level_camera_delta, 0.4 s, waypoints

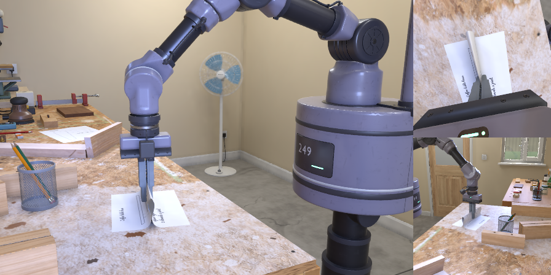R -137 335 873, 0 100 0, 97 0 25, 2. Camera 368, 0 22 98, 100 0 0

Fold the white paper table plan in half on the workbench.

R497458504500495500498
